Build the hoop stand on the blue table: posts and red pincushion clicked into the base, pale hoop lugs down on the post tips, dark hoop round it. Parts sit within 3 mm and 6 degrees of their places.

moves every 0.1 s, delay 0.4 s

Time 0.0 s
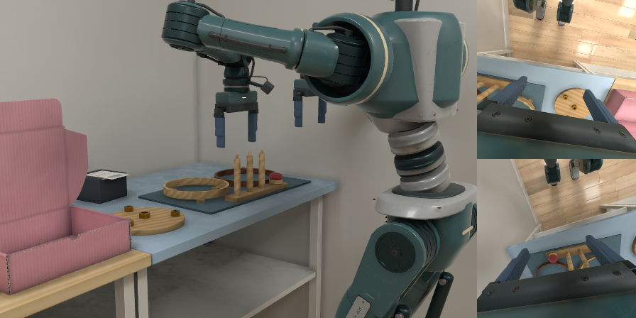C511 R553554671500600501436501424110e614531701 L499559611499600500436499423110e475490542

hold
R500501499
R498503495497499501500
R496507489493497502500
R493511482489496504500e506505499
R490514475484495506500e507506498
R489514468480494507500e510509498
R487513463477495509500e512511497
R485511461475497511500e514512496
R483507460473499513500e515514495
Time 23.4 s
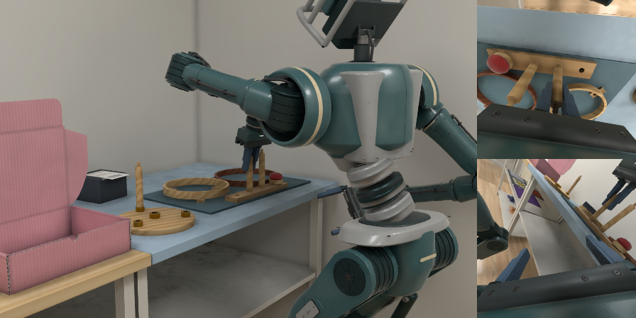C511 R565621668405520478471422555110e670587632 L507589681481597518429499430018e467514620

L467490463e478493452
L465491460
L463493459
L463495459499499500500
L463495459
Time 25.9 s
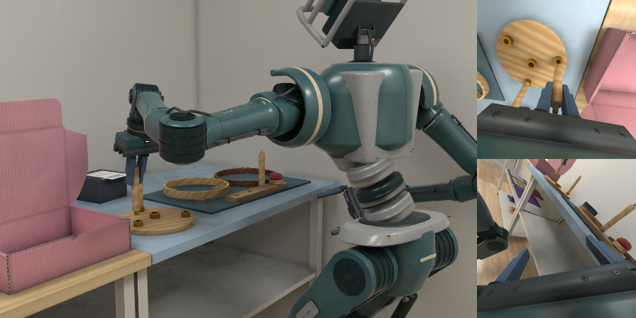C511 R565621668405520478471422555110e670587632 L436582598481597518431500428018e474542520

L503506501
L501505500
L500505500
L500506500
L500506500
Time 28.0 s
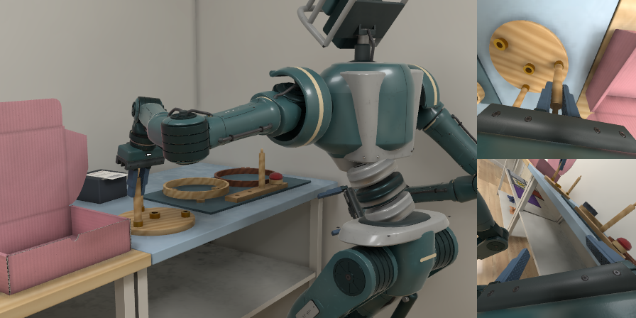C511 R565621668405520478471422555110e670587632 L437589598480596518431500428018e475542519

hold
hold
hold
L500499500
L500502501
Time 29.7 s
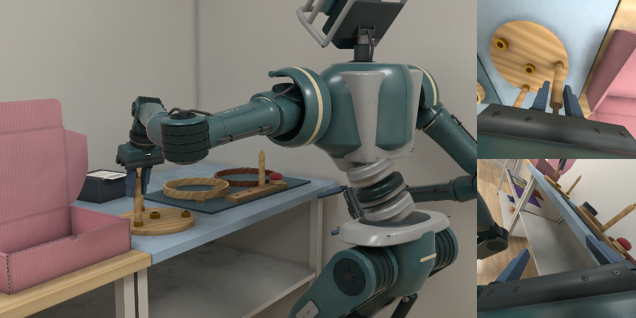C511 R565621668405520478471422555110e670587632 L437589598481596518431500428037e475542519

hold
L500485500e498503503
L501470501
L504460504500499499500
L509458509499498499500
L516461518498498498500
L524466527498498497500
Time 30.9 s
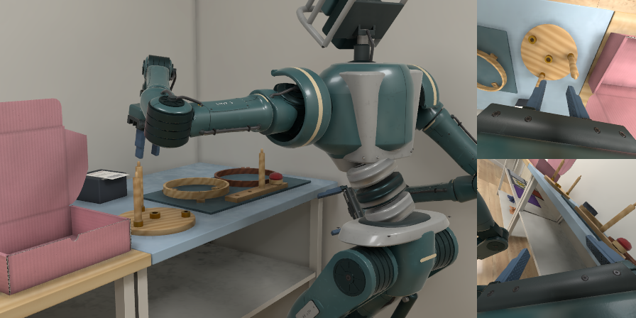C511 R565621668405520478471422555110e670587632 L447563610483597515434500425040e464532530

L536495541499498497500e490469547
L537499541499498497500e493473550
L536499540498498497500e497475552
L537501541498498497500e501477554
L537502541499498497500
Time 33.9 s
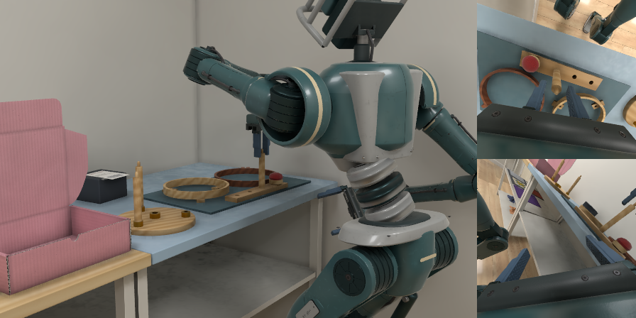C511 R565621668405520478471422555110e670587632 L517585692498600500446499416040e478513632

hold
hold
L500499500500500499460
hold
L500500500500500500500
hold
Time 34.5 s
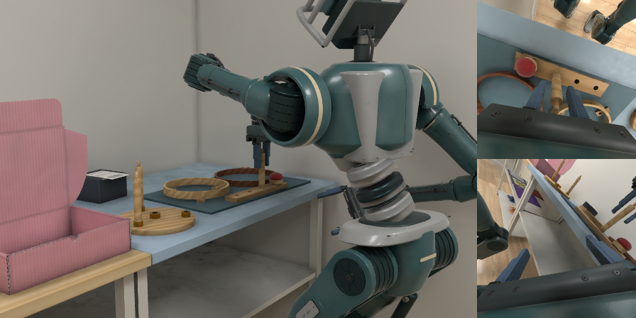C511 R565621668405520478471422555110e670587632 L517590692498600500446499416040e477515633

hold
hold
hold
hold
L499489499
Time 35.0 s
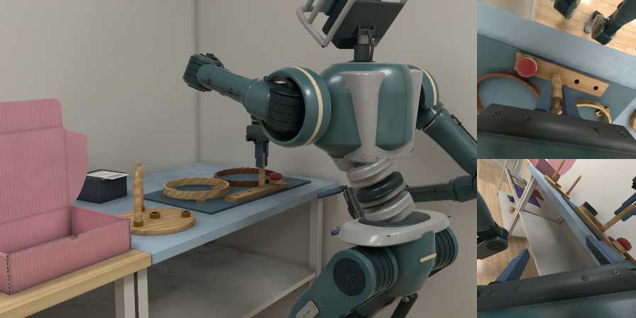C511 R565621668405520478471422555110e670587632 L517589692499600500446500416018e477515632

L497479496
L490478487
L483484476500501500500e482487477
L475489466500502500500e475488467
L469490458e471489458
L466491455499502499500e471492453
L466493454e472497450
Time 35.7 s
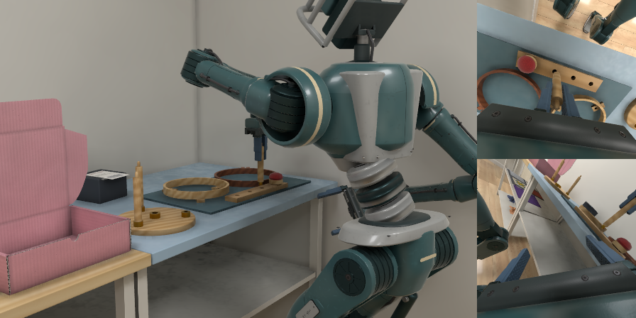C511 R565621668405520478471422555110e670587632 L514582688498600501446500416018e473511626

L466495454499502500500e475501448
L465495454e479503445
L465496453499502500500e483505442
L466497454
L466498455499502500500
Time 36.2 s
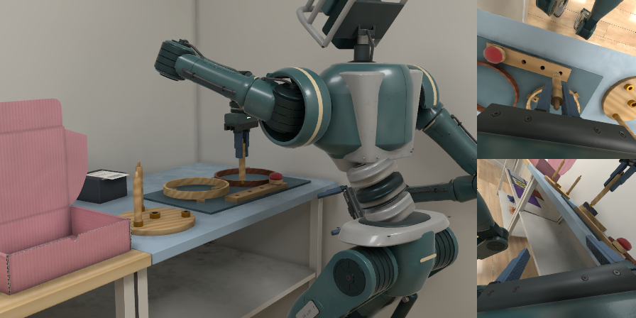C511 R565621668405520478471422555110e670587632 L499578665500600501443501418018e458507601

L465499454
L465501453499502500500
L466502454
L470504460499501501500
L476508468499501501500
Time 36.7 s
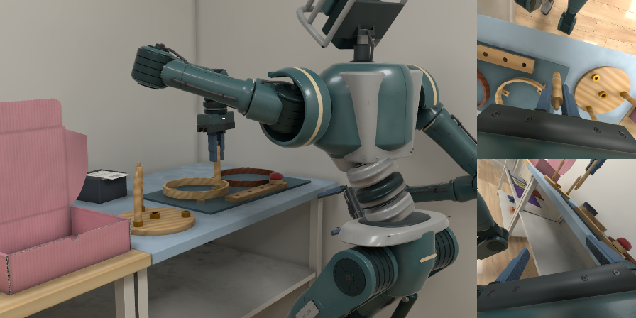C511 R565621668405520478471422555110e670587632 L481576641500600501440501420018e453513569

L484513480499501500500
L492517490
L497512496
hold
L500500500
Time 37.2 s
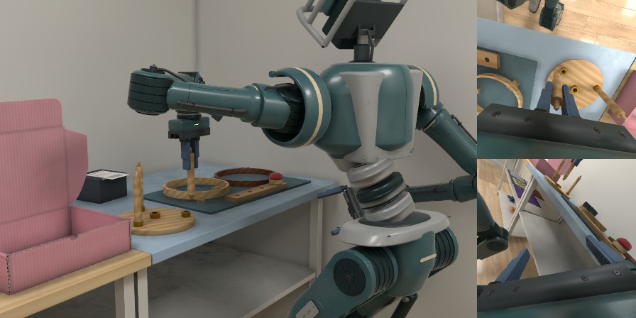C511 R565621668405520478471422555110e670587632 L467579620500600500438500421018e457524545

hold
hold
L499500500501500501500
L499501500501500502500
L499503500
L500504500
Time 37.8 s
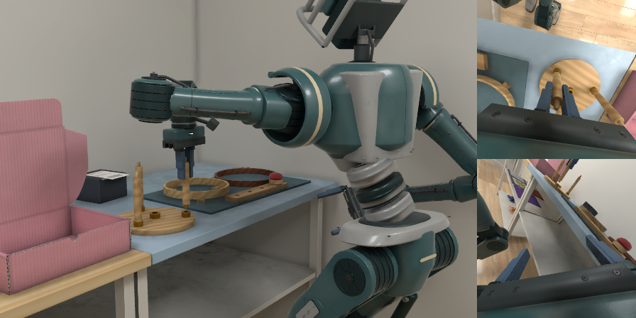C511 R565621668405520478471422555110e670587632 L466583618500600500438500421018e457526544

L500505500
L500506500e500498500
L500506500e500498500
L500505500e500499500
hold
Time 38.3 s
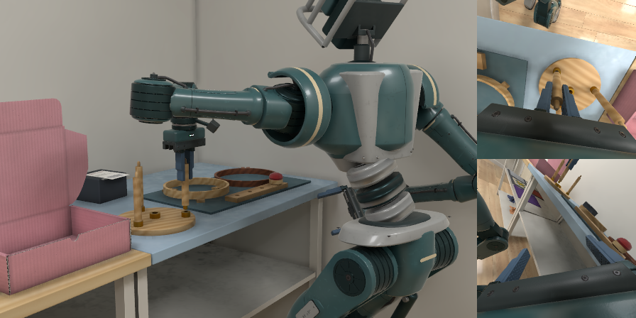C511 R565621668405520478471422555110e670587632 L466584618499600501438500421018e457526544

hold
L500500500
hold
L500501500
L500504500
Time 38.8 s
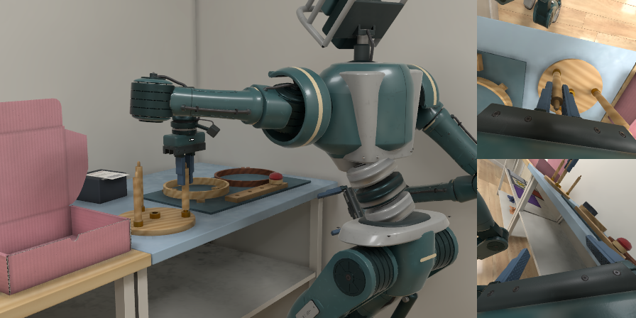C511 R565621668405520478471422555110e670587632 L466586618499600500438500421018e457526544

L499509500
L499512500
L500513500
L500514500
L500511500
L500502499
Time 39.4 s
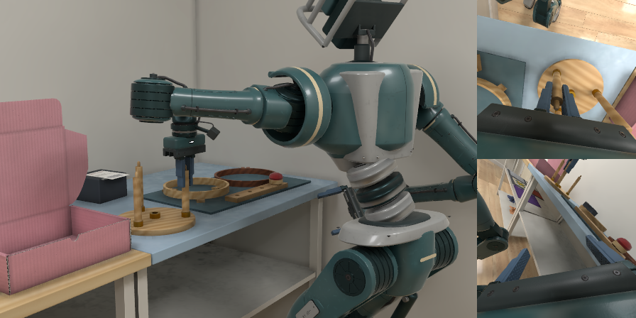C511 R565621668405520478471422555110e670587632 L466588618499600501438500421018e457526544

L500493499
L500492500
hold
L500497500
L500497500
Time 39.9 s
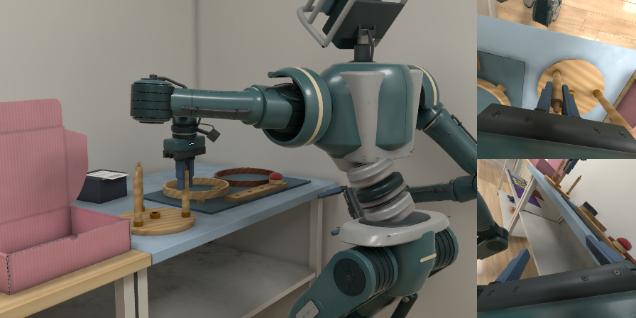C511 R565621668405520478471422555110e670587632 L466588618499600501438500422018e457527544

L500498500
L499502500501500502500
L499506500501500503500
L499505500
hold
hold
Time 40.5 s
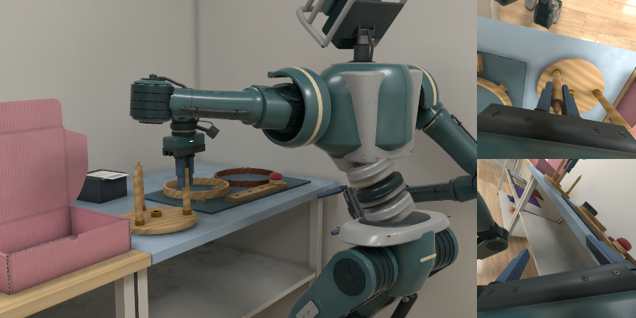C511 R565621668405520478471422555110e670587632 L466588618499600501438501421018e457526543

L499501500500500500522
hold
hold
L501500500
hold
hold
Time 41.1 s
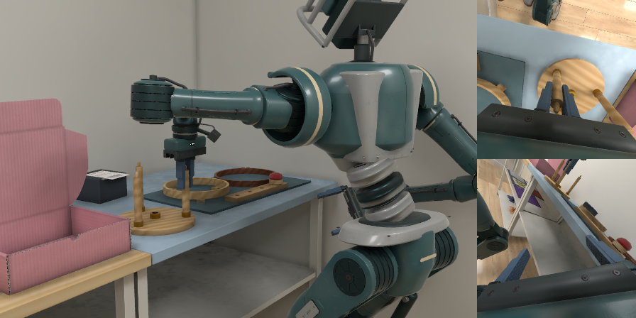C511 R565621668405520478471422555110e670587632 L465589618497600502438499421026e457527544

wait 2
L500486500500500500528
L500471501
L503460504
L507458509e498482511
L514464518
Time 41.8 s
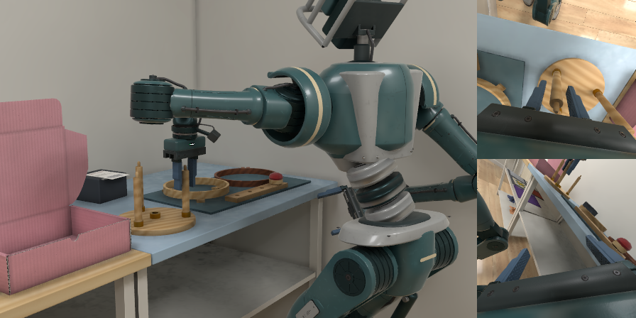C511 R565621668405520478471422555110e670587632 L465589618497600501438499421040e457526544

L521471528499500499500
L527481536
L531488541
L533495543e500475554
L533500543e504478553
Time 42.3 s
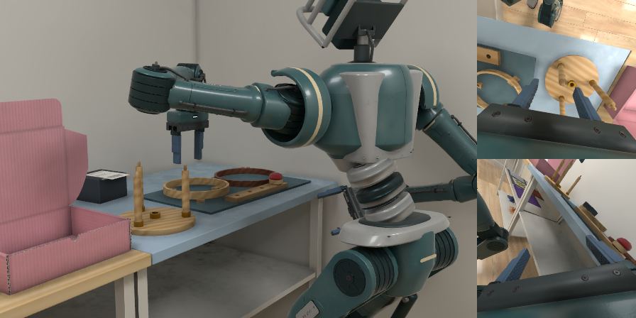C511 R565621668405520478471422555110e670587632 L470569624497600502438499421068e455516553

L533504543e508483555
L533507544e511489556
L532509543e514493554
L533510543e517497554
L532512543501501499500e519500550
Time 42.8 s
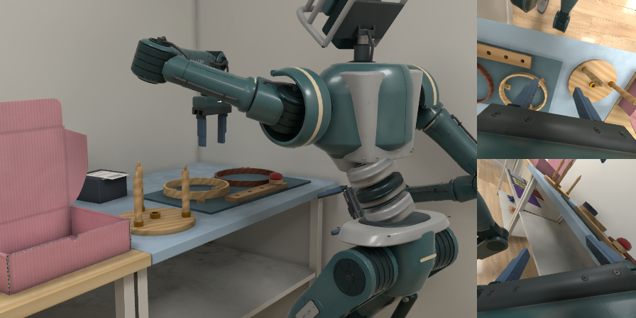C511 R565621668405520478471422555110e670587632 L485564646497600501438499421068e456504582

L531513542
L531515542
L531516542
L531518542500500500500
L530518541
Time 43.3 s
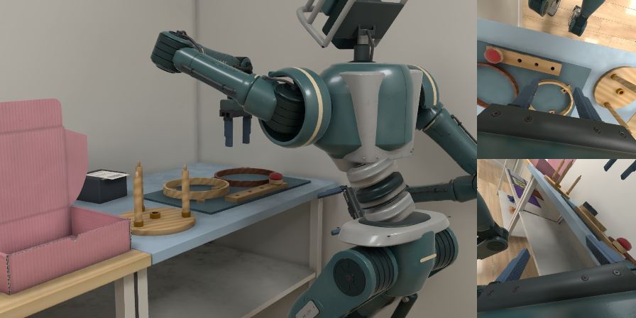C511 R565621668405520478471422555110e670587632 L502570669498600500438499422068e465503610

L530520541e534515537
L529521540501500499500e535517534
L524521535
L519521528
L511522518
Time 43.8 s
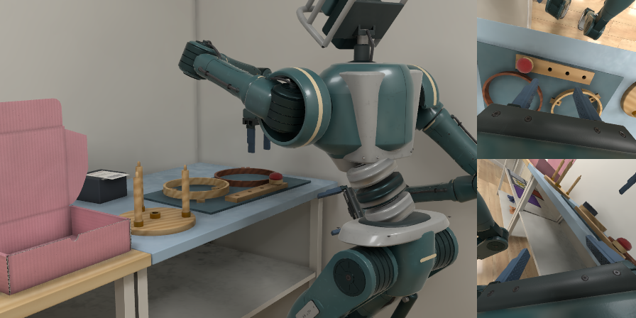C511 R565621668405520478471422555110e670587632 L518578692498600500438498422068e481510633

L504520509
L501513503
hold
hold
L499500500
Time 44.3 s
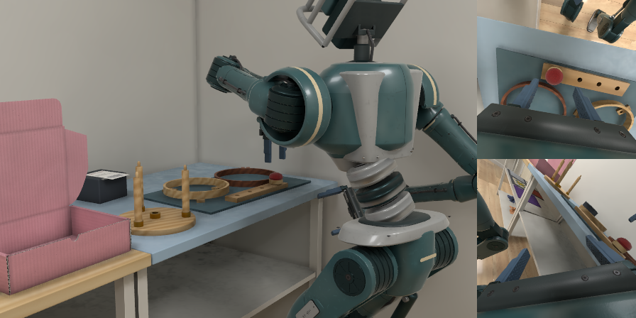C511 R565621668405520478471422555110e670587632 L529590706498600500438499422068e493519644

hold
hold
L499510500
L500520500500499500500
L500525500
L500523500
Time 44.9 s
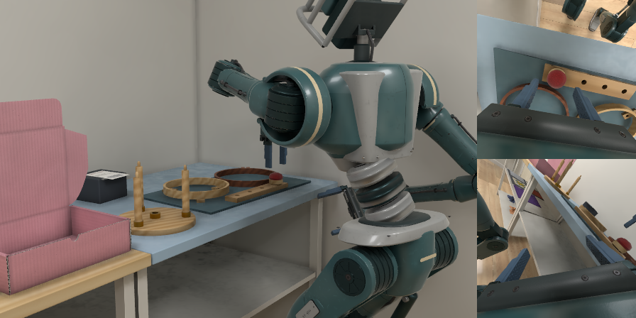C511 R565621668405520478471422555110e670587632 L529592707498600501438499422068e493520644

L500520500
L500515500
L500508500
L500502500
hold
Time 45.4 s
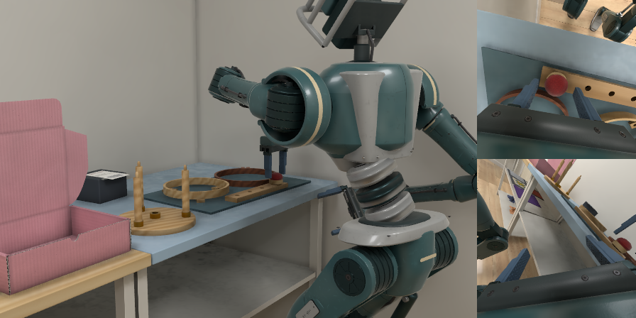C511 R565621668405520478471422555110e670587632 L528602707498600500438499421068e493526645

hold
L500500500500500500460
L500500500500500500460
L500500500500500500460
L500500500500500500460
L500500500500500500460
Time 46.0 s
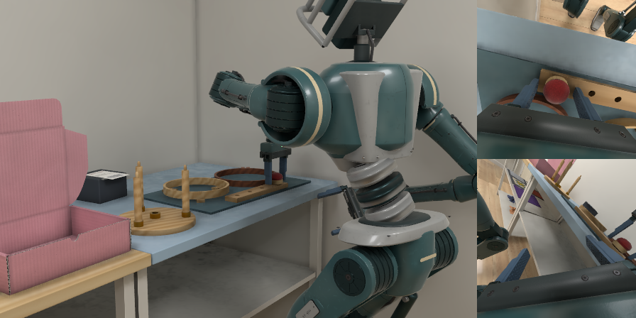C511 R565621668405520478471422555110e670587632 L528605707498600500438499421067e493527645

L500500500500500500490
L500500500500500500490
L500500500500500500490
hold
hold
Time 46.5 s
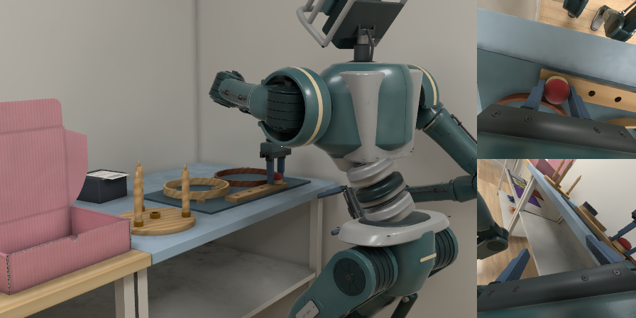C511 R565621668405520478471422555110e670587632 L528605707498600500438499421044e493527645

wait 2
L499489499
L496478496500501500500
L488475488
L480479479500502500500
L471480471500503500500e467479475
L465480464499503500500e463478468
L462480461499503500500e463480463
L461481461499503500500e465483460
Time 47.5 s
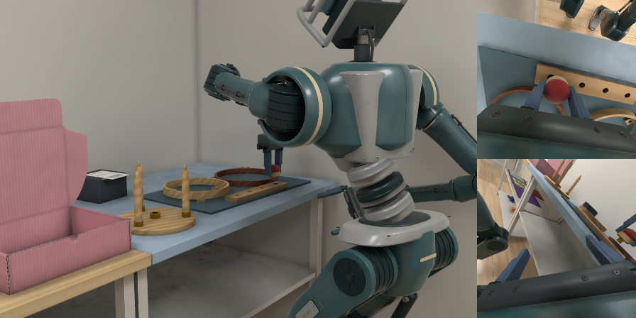C511 R565621668405520478471422555110e670587632 L524596702498600501437500422044e487520641

L462482461499503500500e468486458
L462483460499503500500e470488455
L462483460499503500500
L461484460499503500500
L460484460499503500500
